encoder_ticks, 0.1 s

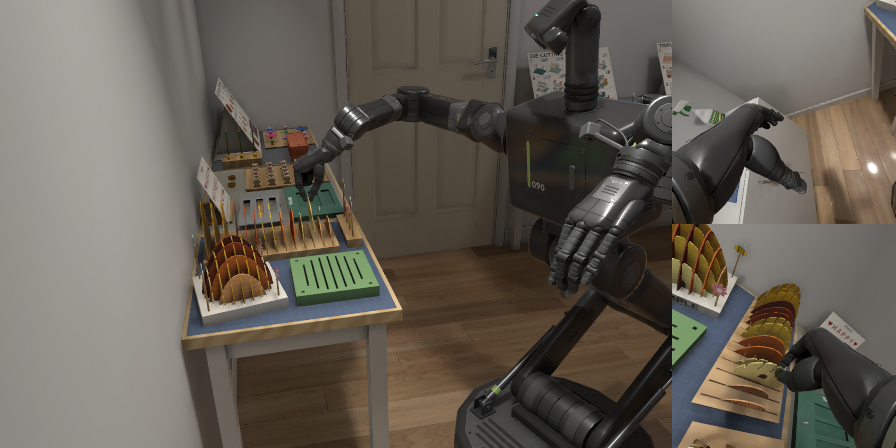R joints 43 92 -31 119 57 -68 61, 460 -468 124, 9 -5 -99, 89 -44 11, 0, tips 15 41 124, 16 53 125, 6 44 65, -10 41 57, -22 41 52. L joints 107 81 -65 134 85 -91 53, 383 300 231, 0 0 -100, -100 0 0, 96, tips 15 12 123, 21 -106 124, 4 -106 125, -13 -107 122, -28 -104 102. Torso joints 192. Base. Camera 1027 755 629, -43 -81 -40, -87 49 -5
2533,3097,1700,3404,2692,1273,2739,0,15,41,124,16,53,125,6,44,65,-10,41,57,-22,41,52,3268,2967,1311,3576,3014,1011,2646,96,15,12,123,21,-106,124,4,-106,125,-13,-107,122,-28,-104,102,192,0,0,2048

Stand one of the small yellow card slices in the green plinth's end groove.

2568,3048,1742,3429,2692,1175,2733,0,16,54,119,18,41,121,6,45,64,-10,42,56,-21,41,51,3268,2966,1310,3576,3014,1012,2646,96,15,12,123,21,-106,124,4,-106,125,-13,-107,122,-28,-104,102,192,0,0,2048
